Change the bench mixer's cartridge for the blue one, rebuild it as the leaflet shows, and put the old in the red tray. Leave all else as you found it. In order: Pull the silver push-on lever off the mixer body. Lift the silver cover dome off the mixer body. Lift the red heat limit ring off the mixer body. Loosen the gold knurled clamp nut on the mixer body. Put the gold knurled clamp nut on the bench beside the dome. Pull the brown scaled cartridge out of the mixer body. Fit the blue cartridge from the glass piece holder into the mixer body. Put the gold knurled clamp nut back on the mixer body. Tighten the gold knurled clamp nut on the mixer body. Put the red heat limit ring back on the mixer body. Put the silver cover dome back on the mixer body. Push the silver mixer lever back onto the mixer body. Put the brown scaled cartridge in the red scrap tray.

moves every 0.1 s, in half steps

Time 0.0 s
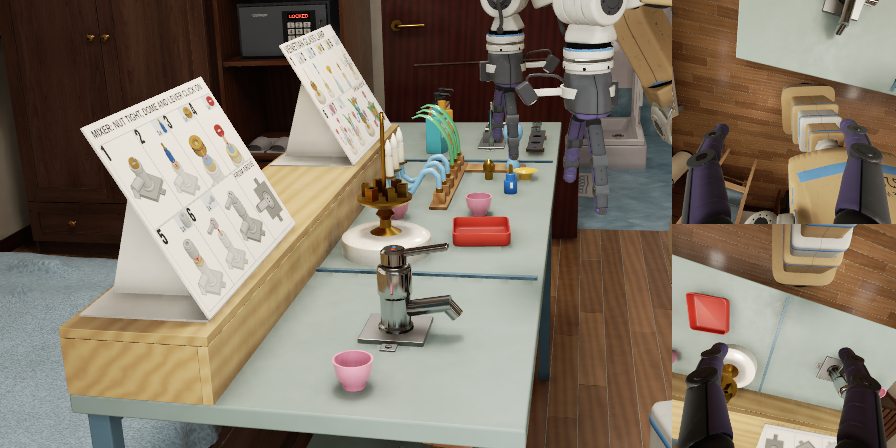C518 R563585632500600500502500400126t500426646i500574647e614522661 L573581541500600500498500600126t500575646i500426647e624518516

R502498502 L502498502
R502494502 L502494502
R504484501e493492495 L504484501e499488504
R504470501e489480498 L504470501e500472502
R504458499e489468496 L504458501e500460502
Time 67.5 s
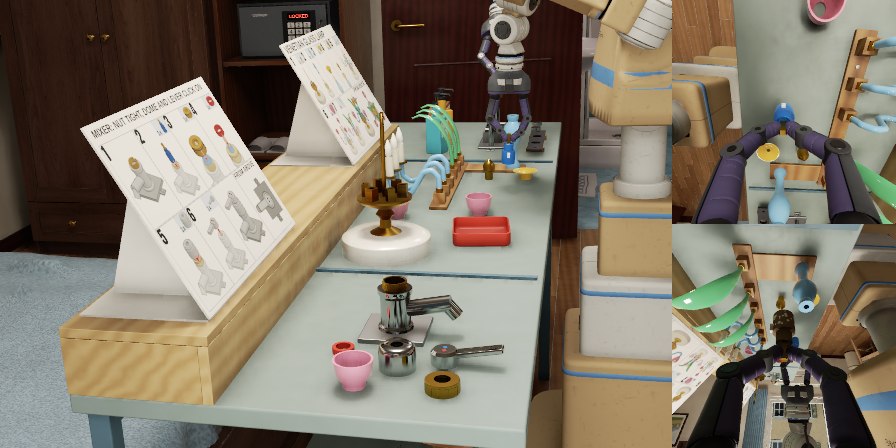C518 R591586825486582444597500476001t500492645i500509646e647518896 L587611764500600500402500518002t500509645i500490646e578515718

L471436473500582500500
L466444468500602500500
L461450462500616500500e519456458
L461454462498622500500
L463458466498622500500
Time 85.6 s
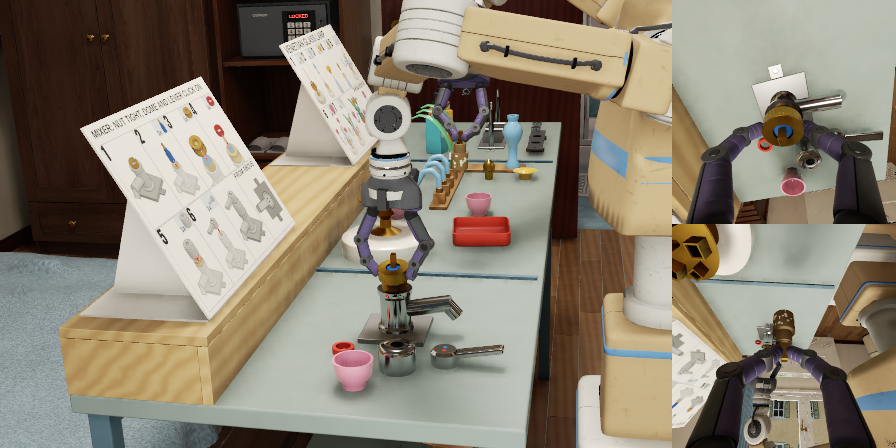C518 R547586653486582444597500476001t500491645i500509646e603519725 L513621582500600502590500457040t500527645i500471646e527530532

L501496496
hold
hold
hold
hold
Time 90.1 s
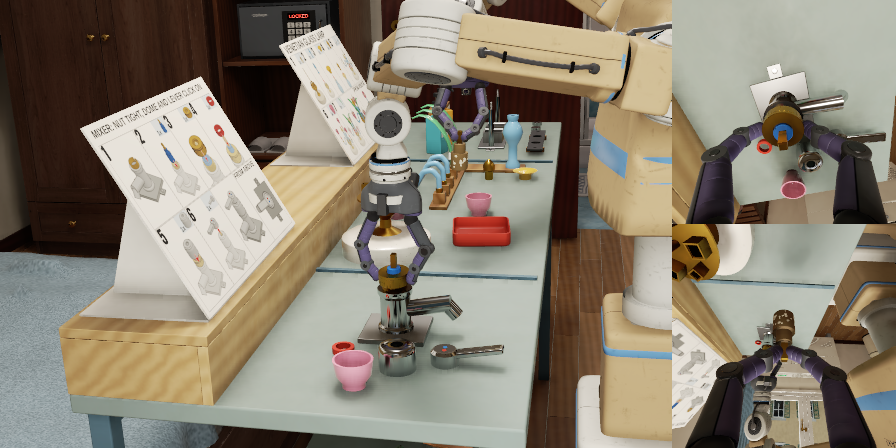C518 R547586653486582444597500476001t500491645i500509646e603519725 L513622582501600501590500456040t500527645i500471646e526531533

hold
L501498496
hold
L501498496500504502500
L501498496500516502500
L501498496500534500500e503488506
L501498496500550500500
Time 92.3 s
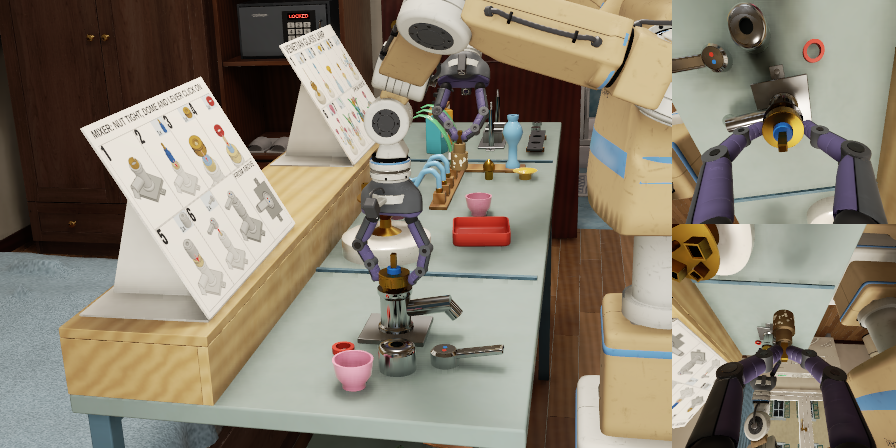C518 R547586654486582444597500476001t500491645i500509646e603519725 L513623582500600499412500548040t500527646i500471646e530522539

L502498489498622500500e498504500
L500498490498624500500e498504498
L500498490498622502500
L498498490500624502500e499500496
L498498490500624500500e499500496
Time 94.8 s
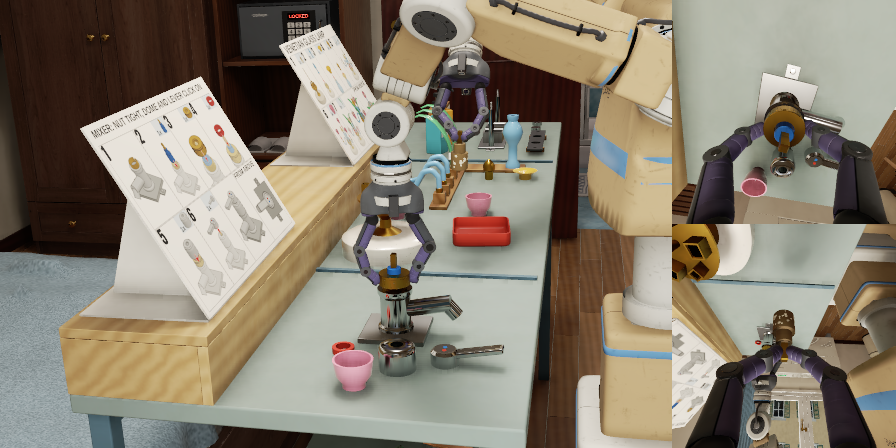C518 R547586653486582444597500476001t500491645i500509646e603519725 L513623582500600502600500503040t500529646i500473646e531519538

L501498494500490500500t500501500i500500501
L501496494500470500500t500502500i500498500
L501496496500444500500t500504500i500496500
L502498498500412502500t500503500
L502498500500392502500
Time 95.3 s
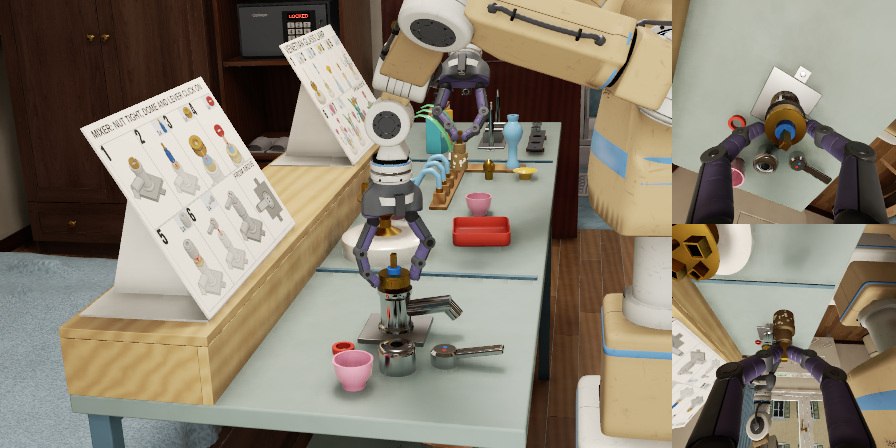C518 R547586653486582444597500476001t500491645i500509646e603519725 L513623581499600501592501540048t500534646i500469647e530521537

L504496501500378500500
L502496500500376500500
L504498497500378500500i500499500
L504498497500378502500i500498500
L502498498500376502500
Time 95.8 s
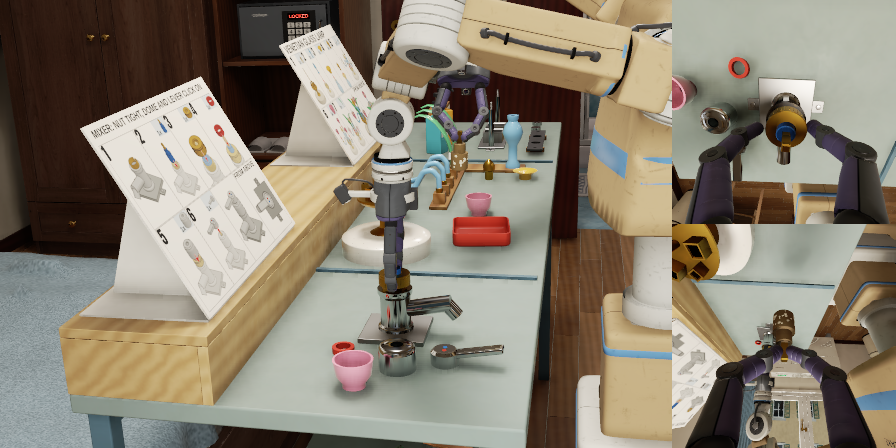C518 R547586653486582444597500476001t500491645i500509646e603519725 L513622582498600499505501600050t500534646i500468647e528527535

L502498498500378500500i500499500e497516505
L502498498500378500500
L502498498500376500500e499508506
L502498498500378500500
L502498498500374500500e501500506
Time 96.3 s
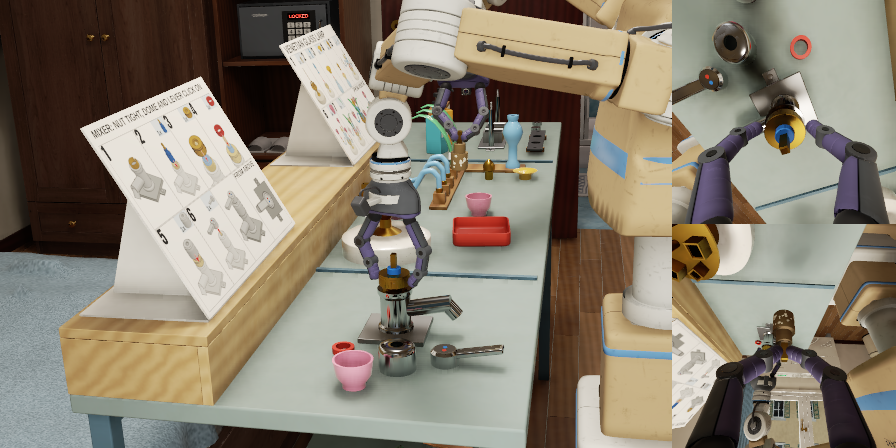C518 R547586653486582444597500476001t500491645i500509646e603519725 L513622582500600498413501549051t500534646i500467647e527531535

L504498497500376500500
L502496498500378502500e500500502
L502498498500378502500
L502498498500376500500e500498502
L504498497500374500500
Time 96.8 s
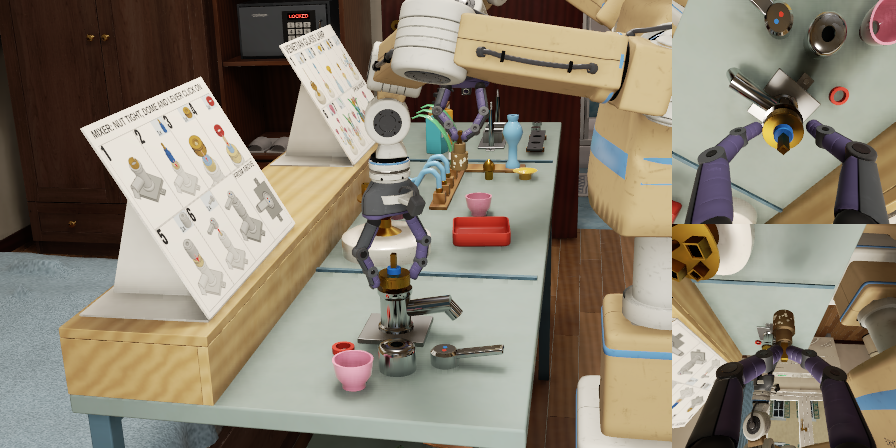C518 R547586653486582444597500476001t500491645i500509646e603519725 L513623582501600499418500443051t500534646i500467647e527531535

L502496498500376500500e500500498
L501498496502376500500
L501498496502378500500e499502494
L504498497500378500500
L502496498500378500500e500500500
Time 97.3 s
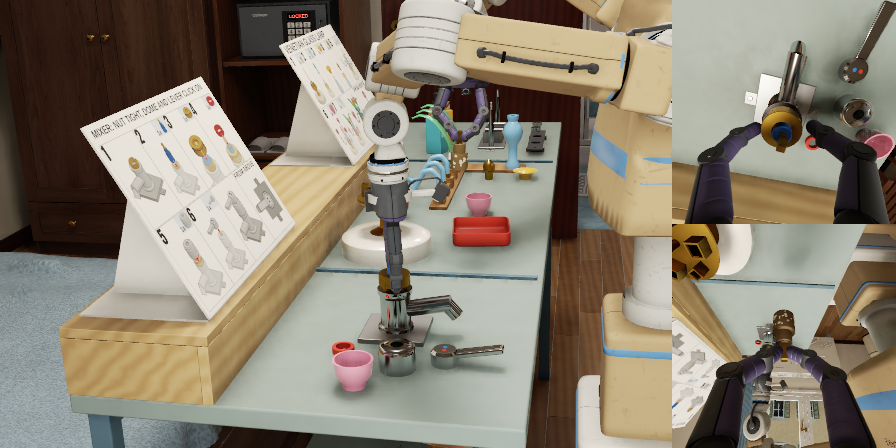C518 R547586653486582444597500476001t500491645i500509646e603519725 L513622582502600501514500401051t500534646i500467647e526532533

L502498498500376500500e499500496
L502498498500380500500
L504498497500400500500e500502498
L504498497500432502500
L504496497500464502500
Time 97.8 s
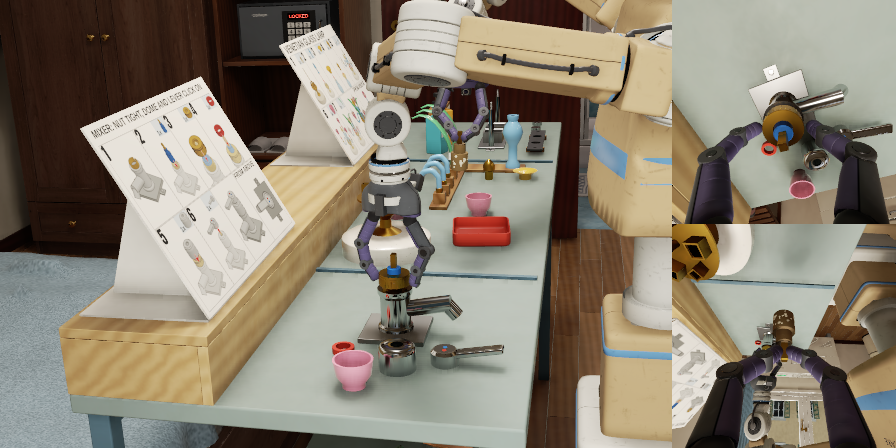C518 R547586653486582444597500476001t500491645i500509646e603519725 L513623582500600501587500451051t500534646i500467647e526532533

hold
L502498498
hold
hold
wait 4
L502498498500502500500t500495500i500505500
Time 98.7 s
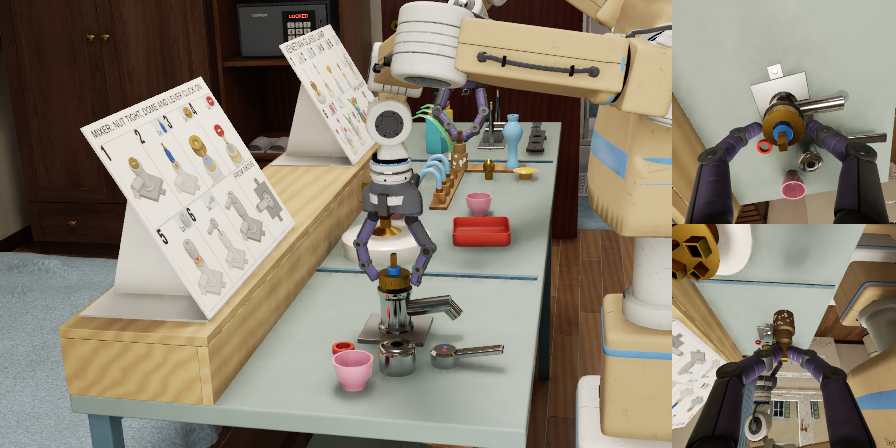C518 R547586653486582444597500476001t500491645i500509646e603519725 L513622582500600501590501457051t500534646i500467647e526532532

L502498498500508500500
L502498498500530500500t500495500i500505500
L502498498500556500500t500495500i500501500e503486508
L504498499500588500500t500492498i500513497
L504498499500608500500t500483495i500527491
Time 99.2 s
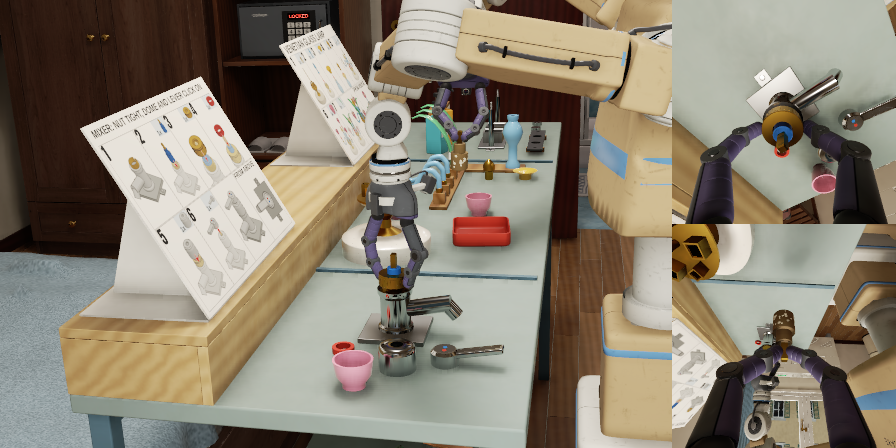C518 R547586653486582444597500476001t500491645i500509646e603519725 L513623582501600501559500419042t500528646i500470647e527530534

L502498498500620500500t500477491i500537485e507478515
L502496498500622498500
L504496497500626498500t500476491i500537485
L504496497500626500500
L504496497500626500500e510478521
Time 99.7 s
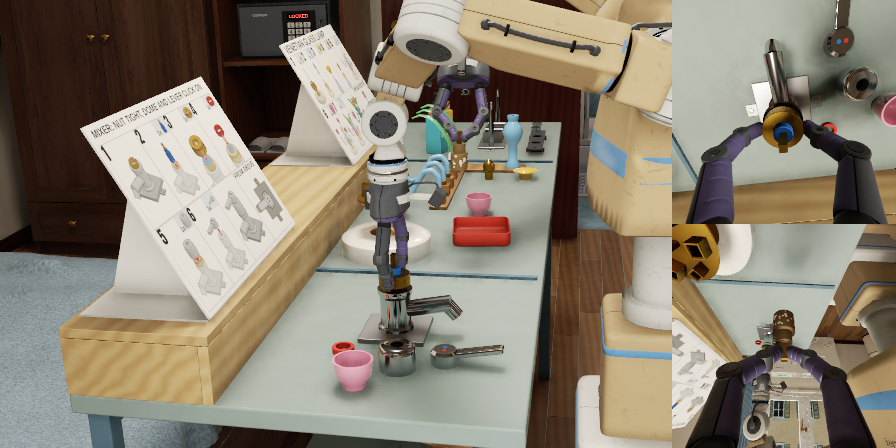C518 R547586653486582444597500476001t500491645i500509646e603519725 L513623582502600500454501411040t500527646i500471646e529525537

L504496497500626500500
L506496497500622500500e504492511
L505496495500622500500e501502504
L505496495500622500500e501502504
L505496495498626500500e501500506
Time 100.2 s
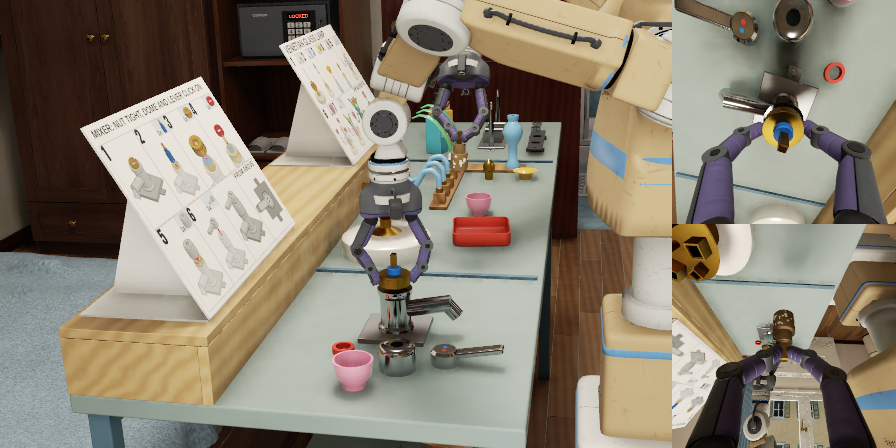C518 R547586653486582444597500476001t500491645i500509646e603519725 L513623582501600499400501501040t500528646i500471646e530522539

L505496493498624500500e498504502
L503496493500624500500
L503496493500622500500e500500500
L503496493500622500500e500500498
L501496494500622500500e500500498
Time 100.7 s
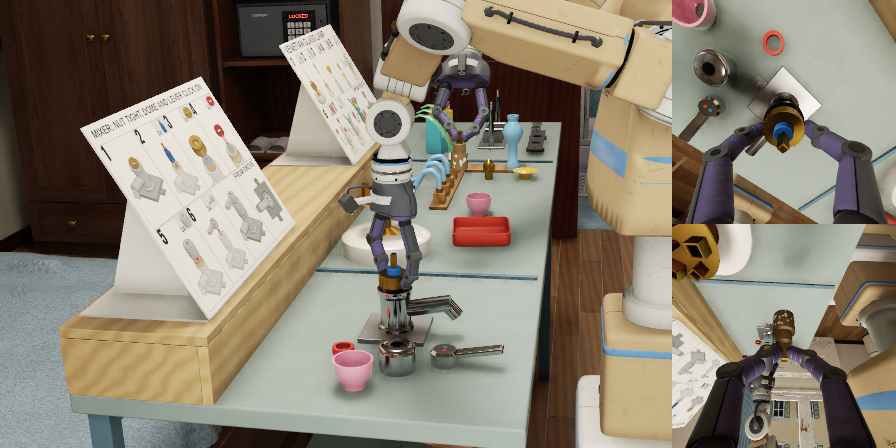C518 R547586653486582444597500476001t500491645i500509646e603519725 L514623582499600499458501591040t500528646i500472646e530522539

L501496494500622502500e497506496
L501496494500622502500
L501496494500624500500e499500496
L501496494500622500500e497506496
L501496494500626500500e497506496
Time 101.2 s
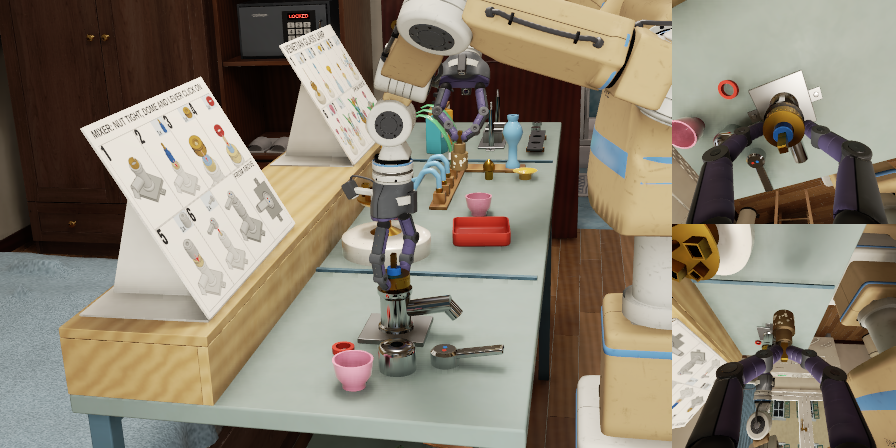C518 R547586653486582444597500476001t500491645i500509646e603519725 L514623582499600501562500579040t500528646i500472646e530522538

L501496496500622502500
L501496496500620502500
L501496496500598500500
L501496496500568500500
L501496496500538500500
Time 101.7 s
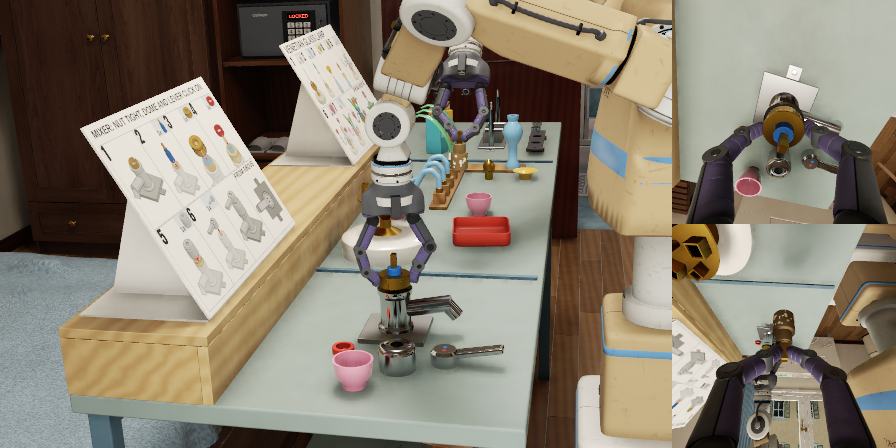C518 R547586653486582444597500476001t500491645i500509646e603519725 L514623582499600502600500505040t500528646i500472646e531519539

hold
L502496498500502500500
hold
Lt500481494i500527490
L501496496500496500500t500494499i500510498
L501496496500490500500t500501500i500499500
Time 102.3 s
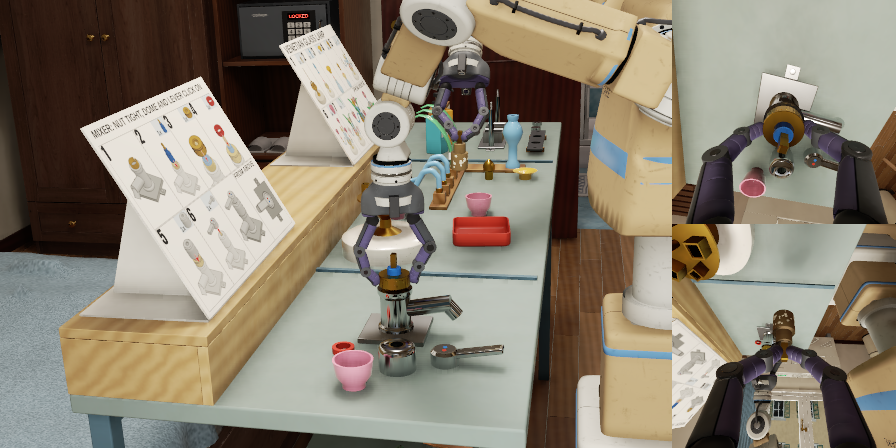C518 R547586653486582444597500476001t500491645i500509646e603519725 L514623582500600502600500504041t500529646i500471647e531519539

L502496498500470500500t500503500i500497500
L502496498500444500500t500504500i500496500
L502498498500414502500
L502498498500392502500
L502498498500380500500
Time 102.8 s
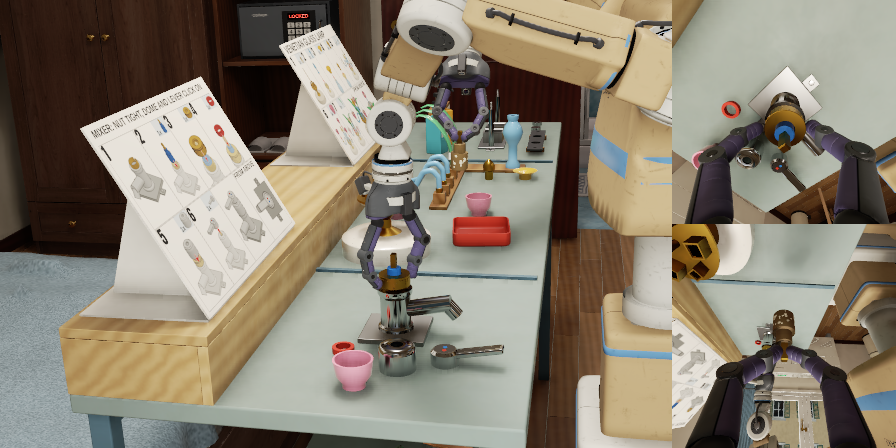C518 R547586653486582444597500476001t500491645i500509646e603519725 L513623582498600501574501568049t500533646i500467647e530522537

L502498498500378500500i500499500
L504498497500378500500
L504498499500378502500e494520499
L502498500500378502500
L502498498500376500500
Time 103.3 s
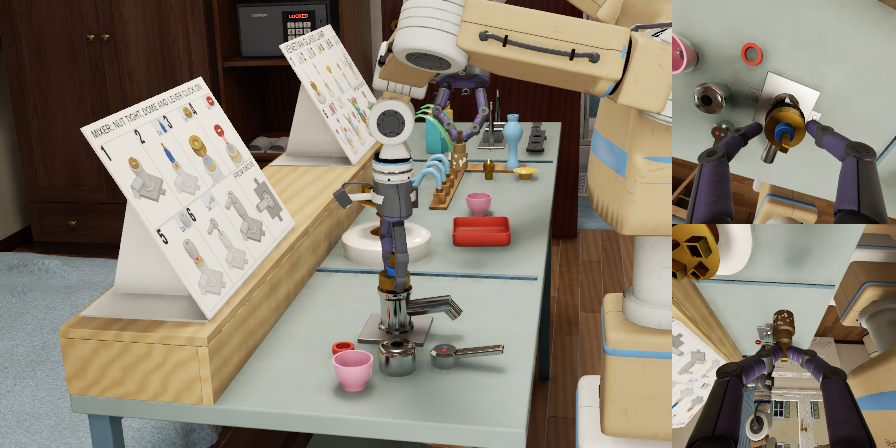C518 R547586653486582444597500476001t500491645i500509646e603518725 L513623582498600499473501596050t500534646i500467647e528527536

L502498498500376500500
L502498498500376500500
L504498497500378500500e499508504
L504498497500378500500e501498506
L502496498500378502500e503492506
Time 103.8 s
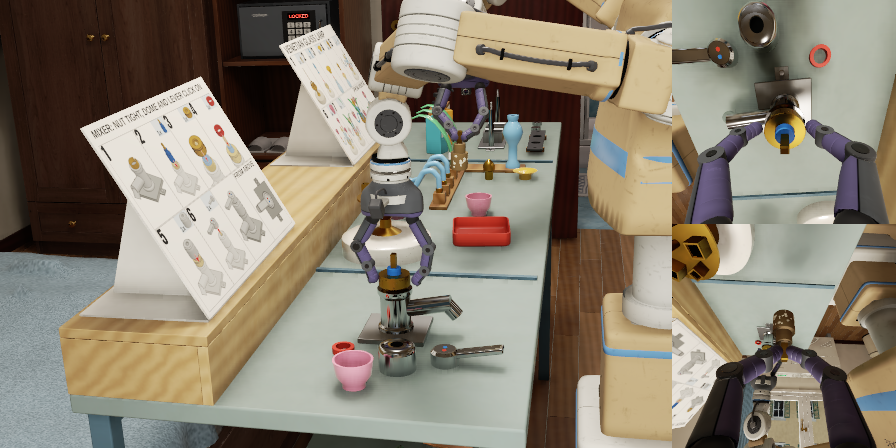C518 R547586653486582444597500476001t500491645i500509646e603518725 L514623582500600498402501518050t500534646i500467647e527531536

L502498498500376502500
L502498498500374500500e500502502
L502498498500376500500
L502496498500378500500e500498498
L503498495502378500500
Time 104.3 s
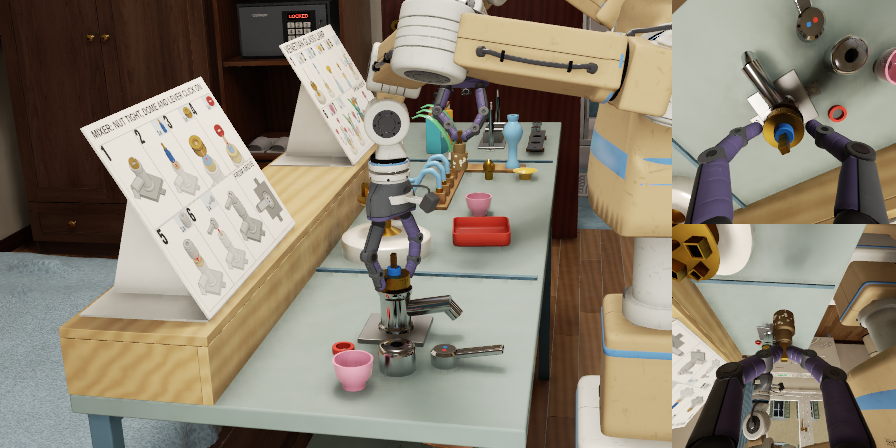C518 R547586653486582444597500476001t500491645i500509646e603519725 L513623582502600499441500420050t500534646i500467647e527532535

L501498496502378500500e499500496
L501500496500376500500
L502496498500378500500e500500500
L504498497500378500500e500502498
L504496497500378500500e500500500
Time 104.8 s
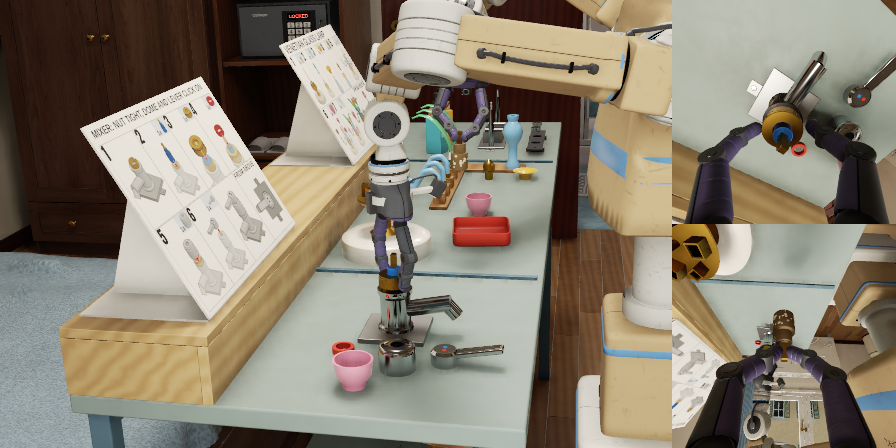C518 R547586653486582444597500476001t500491645i500509646e603519725 L514623582502600501546500411050t500534646i500467647e526532533

L502498498500382500500
L502498498500404502500
L502498498500430502500e497512496
L502496498502462500500
L502498498502486500500
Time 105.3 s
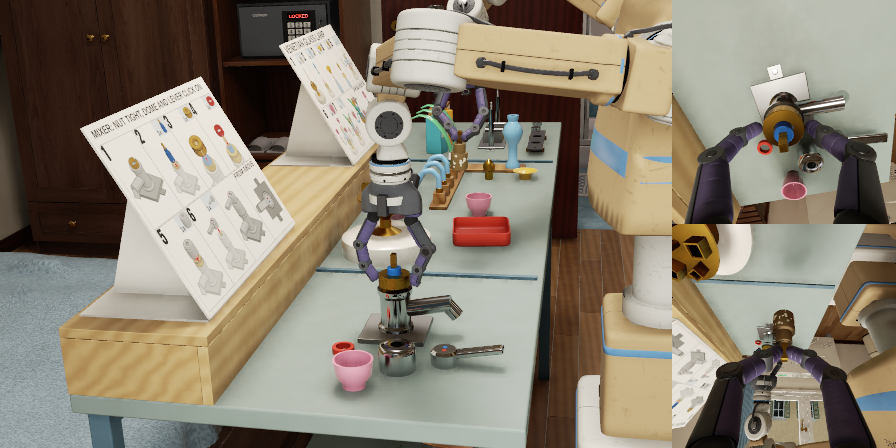C518 R547586653486582444597500476001t500491645i500509646e603518725 L513623582501600502590500457050t500534646i500467647e526534532

hold
L504498497
hold
Lt500495500i500505500
L502498498500502500500
L502498498500510500500t500495500i500505500
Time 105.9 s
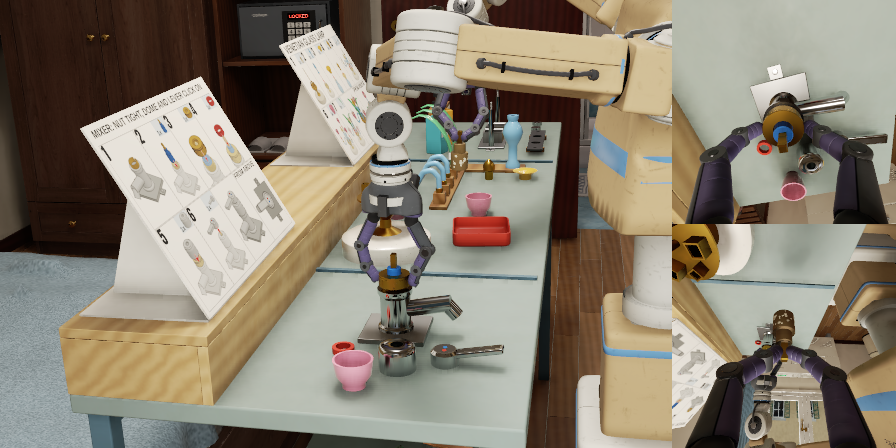C518 R547586653486582444597500476001t500491645i500509646e603518725 L513623582500600502590500456044t500530646i500469647e526534532

L502498498500530500500t500499500i500501500
L502498498500556500500t500490497i500514496
L502498498500588500500t500481494i500527491e504482511
L504496497500610500500t500476491i500536485
Rt500528483i500454460 L504496497500620500500i500535486
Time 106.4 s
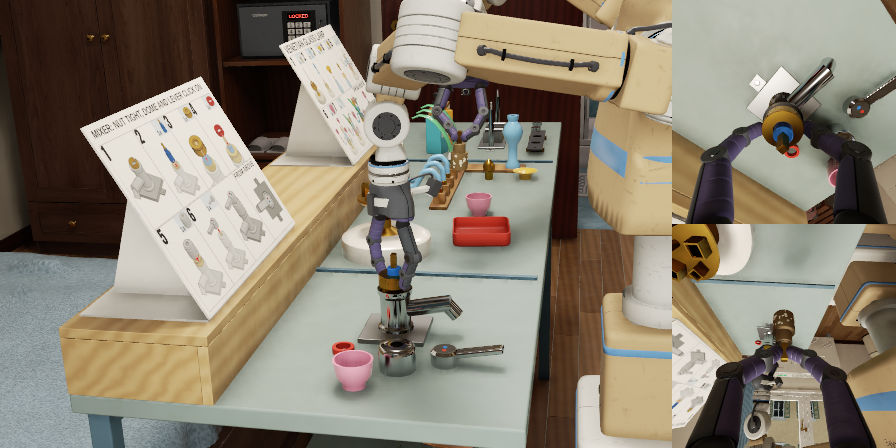C518 R547586653486582444597500476001t500491645i500509646e603518725 L513623582502600501541500409040t500527645i500471646e526531533

L504496497500624500500t500477492i500536486e508478519
L504496499500626500500
L504496497500624500500
L506496497500626500500e510476521
L506496497500624500500
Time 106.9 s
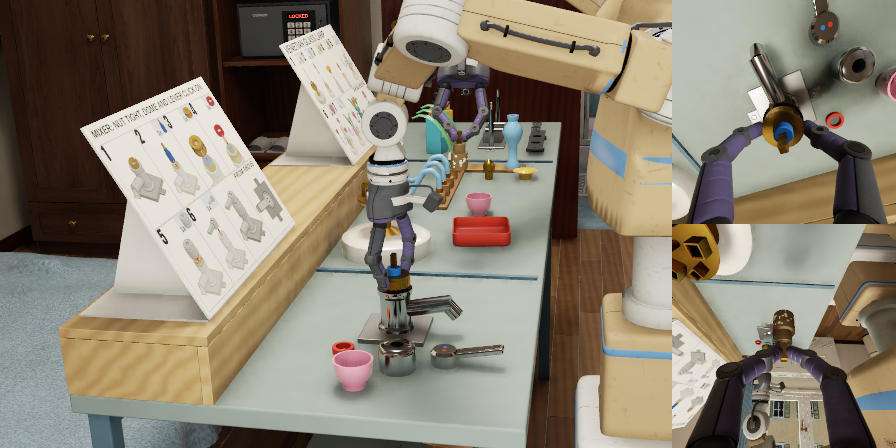C518 R547586653486582444597500476001t500491645i500508646e603519725 L513623582502600500435501424040t500527645i500471646e528525537

L505496495500624500500
L505496495500622500500e506488513
L505496493498622500500e501500508
L505496493498624500500e499504504
L503496493498622500500e500500502
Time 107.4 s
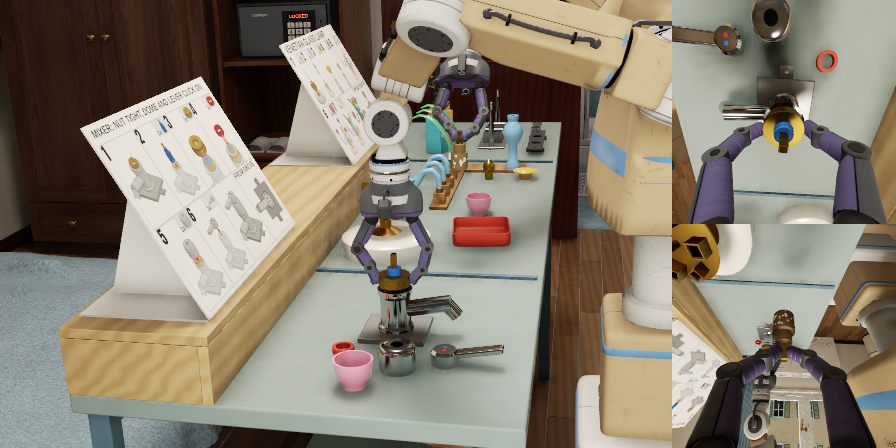C518 R547586653486582444597500476001t500491645i500508646e603518725 L513623582500600498403501523040t500528646i500472646e530522539

L503496493500622500500e500502500
L503496493500624500500
L501496492500622500500e498504498
L501496492498626500500e500498498
L501496494500624500500e499500496
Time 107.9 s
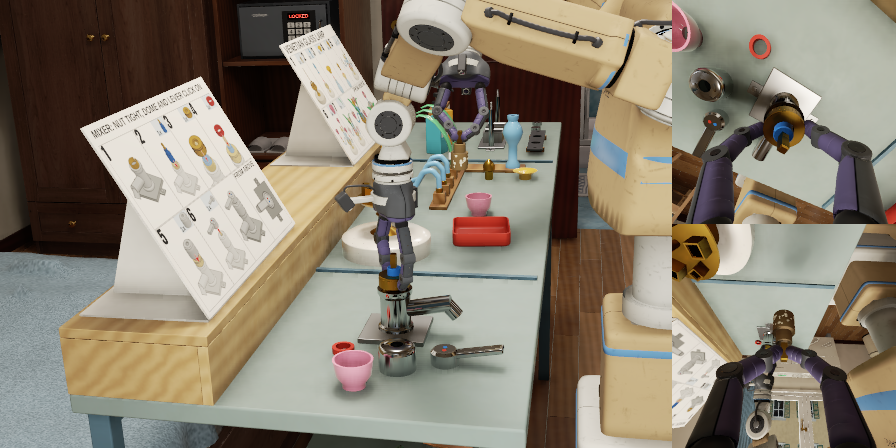C518 R547586653486582444597500476001t500491645i500508646e603518725 L514623582499600499479501598040t500528646i500472646e530522539

L501496494500624502500e499502496
L499496494500622502500e499500496
L499496494500622500500e497504496
L499496496500624500500
L499496496500622500500
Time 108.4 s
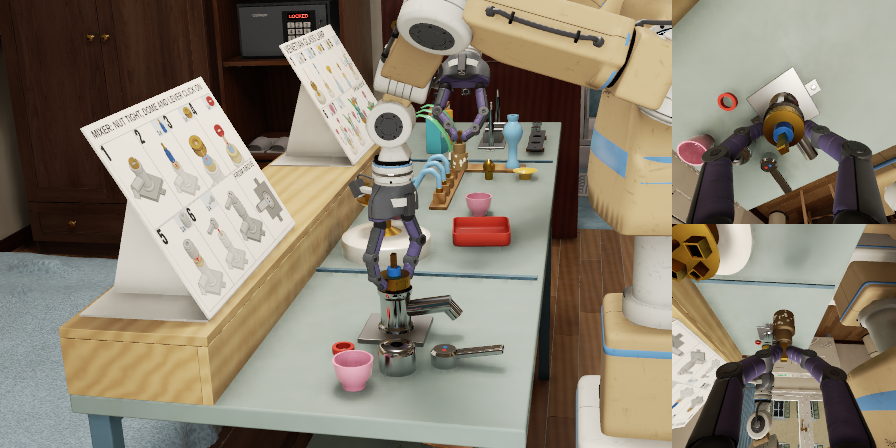C518 R547586653486582444597500476001t500491645i500508646e603518725 L514623582499600501577500563040t500528646i500472646e530522538

L499496496500618502500
L499496496500600502500
L502496498500572500500
L502496498500536500500
L502496498500514500500
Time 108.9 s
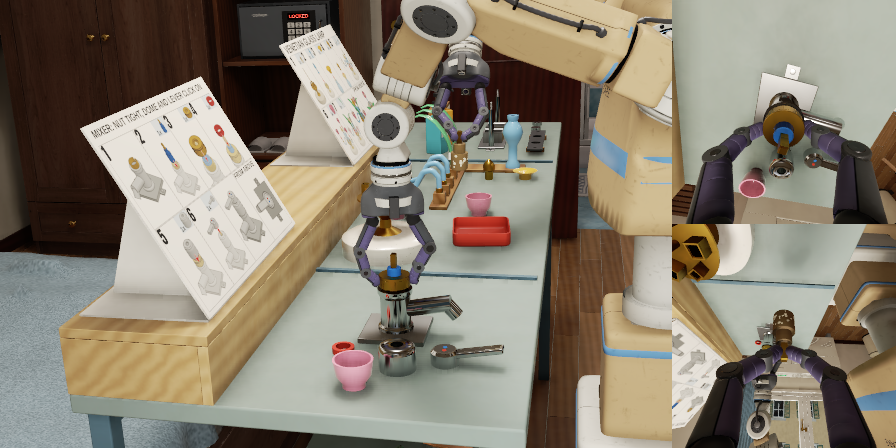C518 R547586653486582444597500476001t500491645i500508646e603519725 L514623582500600502600500503040t500528646i500472646e531518539

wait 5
L502494498
hold
hold
L502494498500496502500t500481494i500527491
L502494498500490502500t500493498i500509498
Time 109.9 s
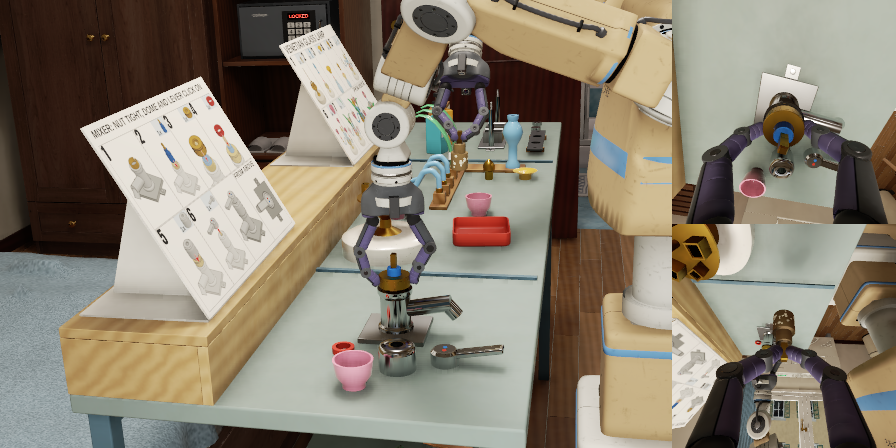C518 R547586653486582444597500476001t500491645i500508646e603519725 L514623582499600502600501505040t500528646i500472646e531518540

L502496498500470500500t500501500i500499500
L502496498500446500500t500503500i500497500
L502496498500414500500t500504500i500496500
Rt500529482 L502498498500390500500
L502498498500378500500
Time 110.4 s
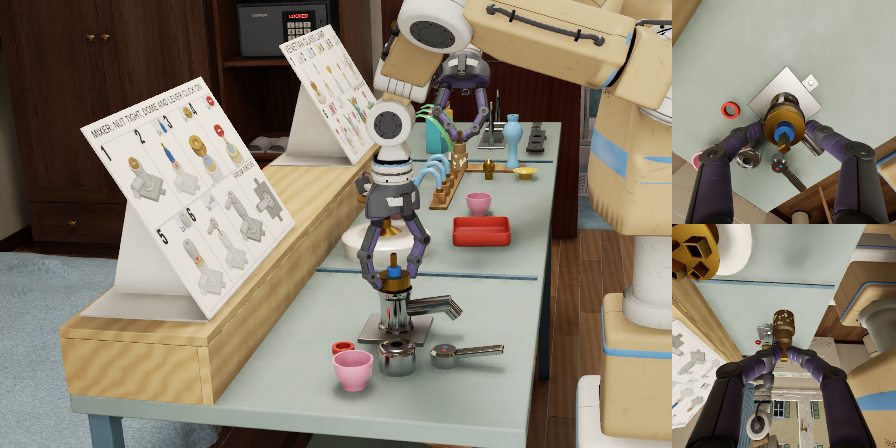C518 R547586653486582444597500476001t500491645i500508646e603519725 L513623582499600501574500567049t500533646i500468647e530521538

L502498498500378500500t500501500
L504498497500380502500
L504498497500380502500
L502498498500378500500
L502498498500378500500
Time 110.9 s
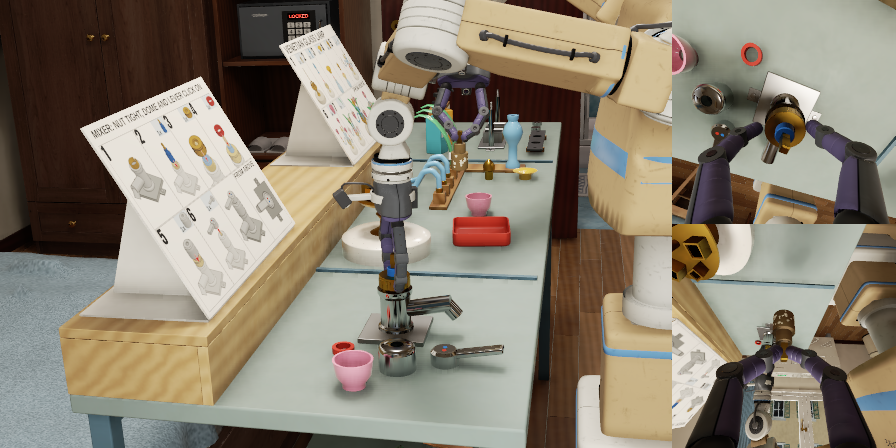C518 R547586653486582444597500476001t500491645i500508646e603519725 L513623582499600499473501596050t500534646i500467647e528527536

L504498497500380500500
L502498498500378500500
L502498498500378500500e499508506
L502498498500376500500e501500506
L502498498500378502500e501498506
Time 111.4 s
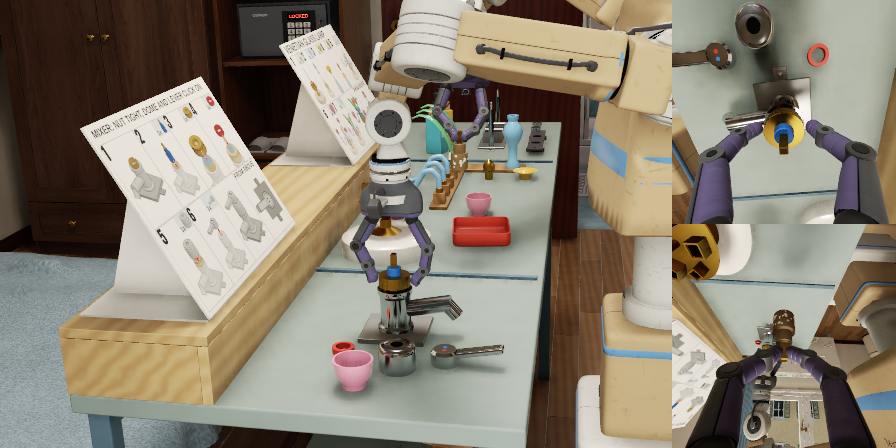C518 R547586653486582444597500476001t500491645i500508646e603519725 L513623582500600498402501521050t500534646i500467647e527531536

L502498498500376500500
L502498498500376500500e500500502
L504498497500380500500
L504496497500404500500e500502500
L501498496500432500500e501498504
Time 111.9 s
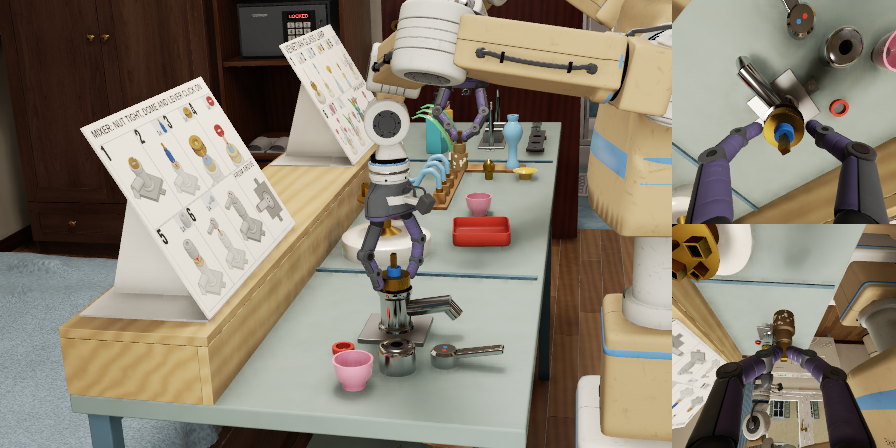C518 R547586653486582444597500476001t500491645i500508646e603519725 L513623582502600499429500430050t500534646i500467647e527532535

L501498496500462500500
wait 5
L502498498
hold
hold
L504498497500502500500t500495500i500505500
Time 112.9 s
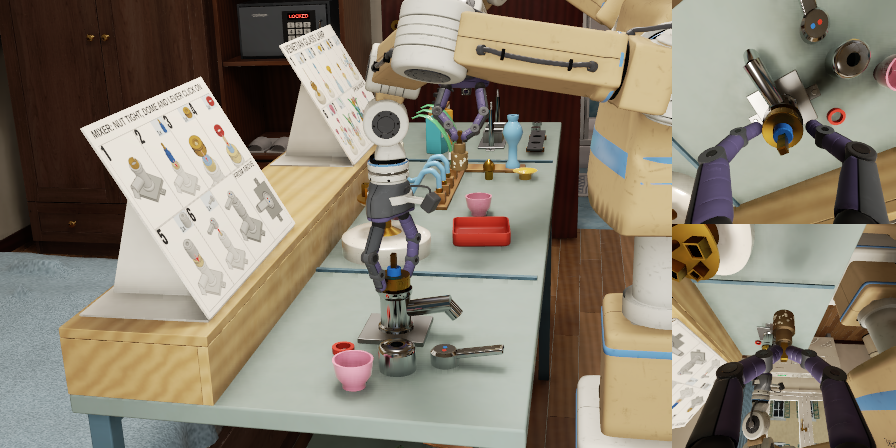C518 R547586653486582444597500476001t500491645i500508646e603519725 L513623582502600499436500423050t500534646i500467647e527531535

L504498497500508500500
L502498498500520500500t500495500i500505500
L502498498500536500500t500495500i500500499
L502498498500556500500t500487496i500520494
L502498498502570500500t500474490i500539483e506482509
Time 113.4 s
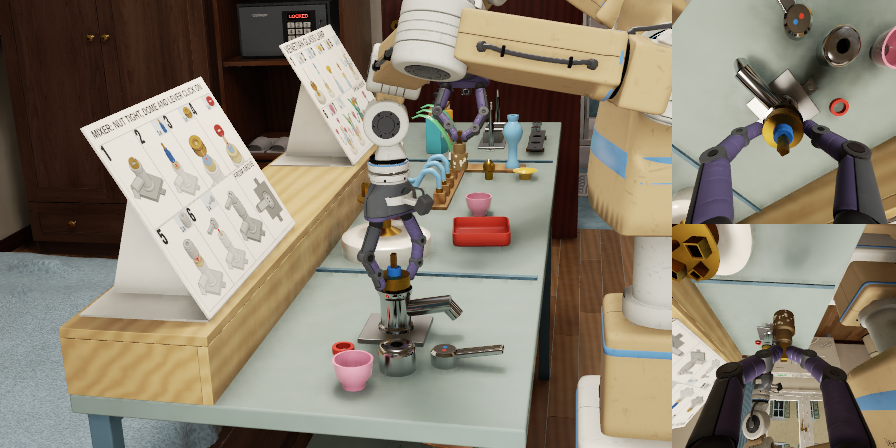C518 R547586653486582444597500476001t500491645i500508646e603519725 L513623582502600498419500442042t500528646i500470646e527530536

L502498498502576500500t500465483i500551472
L502496500500578502500
L502496500500578502500t500465484i500550473
L504496499500580500500
L504496499500580500500
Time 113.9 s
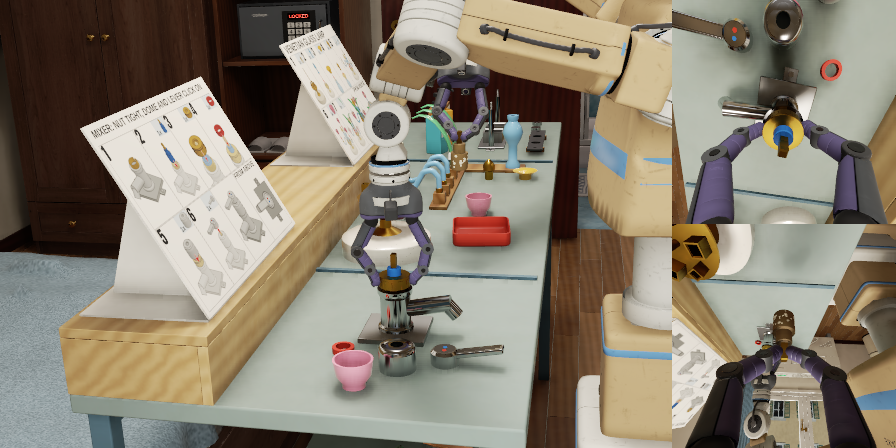C518 R547586653486582444597500476001t500491645i500508646e603519725 L513623581500600498400501507039t500527645i500472646e528526538

L504496499500578500500
L506496499500578500500
L506496499500578500500
L506496499500580500500
L506496497500580500500e500498502
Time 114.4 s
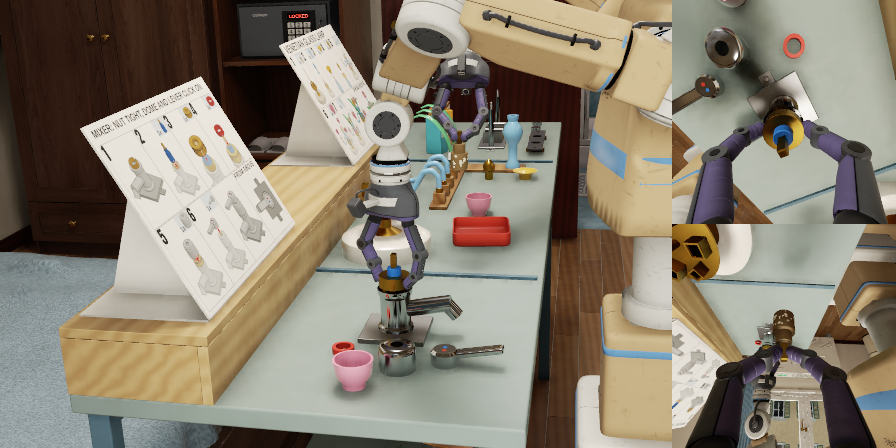C518 R547586653486582444597500476001t500491645i500508646e604519725 L513623582499600498429500571039t500527645i500472646e530522539

L508496497500578498500
L508496497500576498500e498506498
L508496497500580500500
L507496495500580500500e499502496
L507496495500580500500e498506498
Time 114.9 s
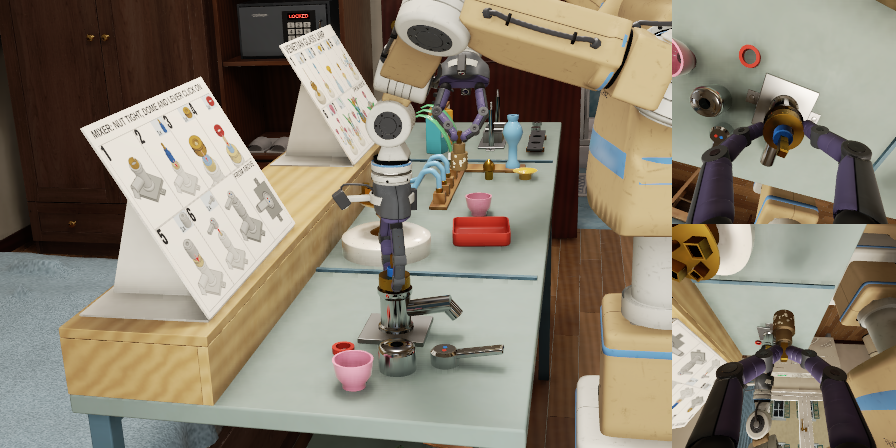C518 R547586653486582444597500476001t500491645i500508646e604519725 L513623582498600499492500600039t500527645i500472646e530522539

L507498493500578498500
L507498493500578498500e500500498
L507496493498578500500e500500500
L506496491498580500500
L504498491500578498500e497506496
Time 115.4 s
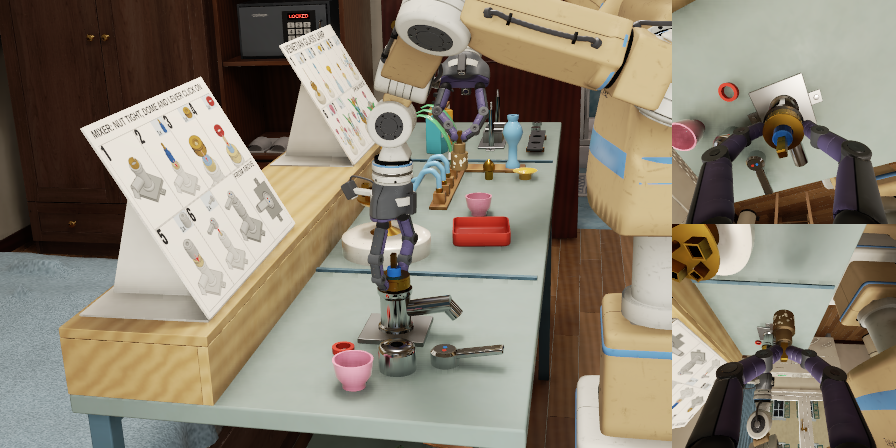C518 R547586654486582444597500476001t500491645i500508646e603519725 L513623583498600501559501581039t500527645i500472646e530522538

L504498491500578498500e497506496
L504496489498578500500
L504496489498578500500
L502498489498574500500
L502498489498562500500
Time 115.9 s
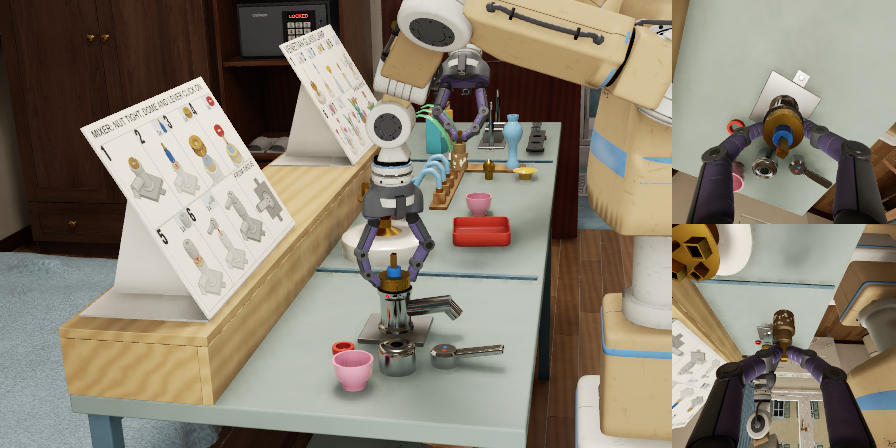C518 R547586654486582444597500476001t500491645i500508646e603519725 L514624583499600502597501524039t500527645i500472646e530520538

L502496489498546500500
L500496490500524500500
hold
L500496490498500500500
Rt500529481i500455461
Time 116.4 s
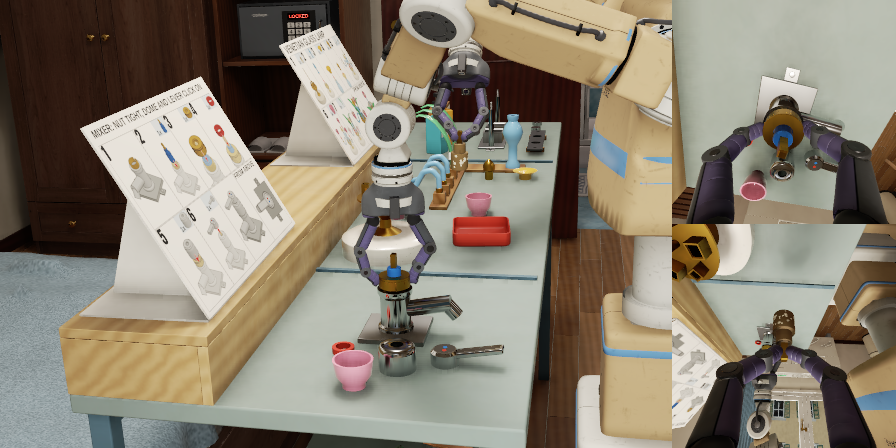C518 R547586653486582444597500476001t500491645i500508646e603519725 L514623583499600503600500502039t500527645i500472646e531519539

hold
L502498498500500500500
hold
hold
hold
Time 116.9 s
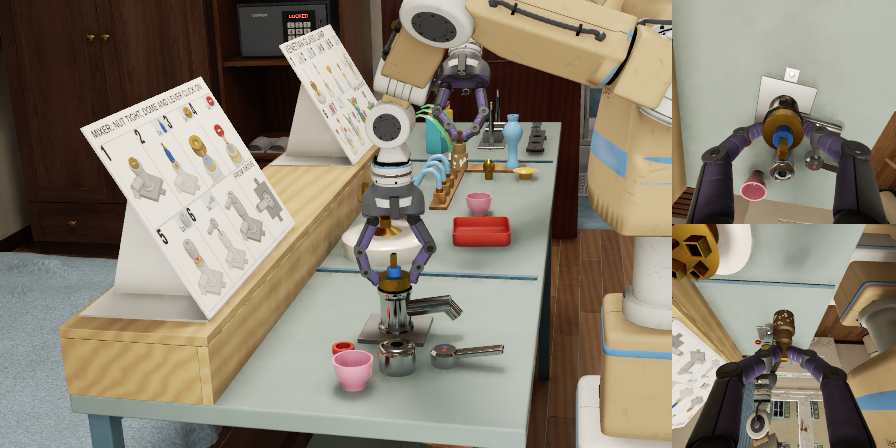C518 R547586653486582444597500476001t500491645i500509646e603519725 L514624583500600502600500502039t500527645i500472646e531520539

L502498498
hold
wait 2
Lt500467485i500548475
L501496494500498500500t500483495i500526492
L500496490500490500500t500501500i500500501
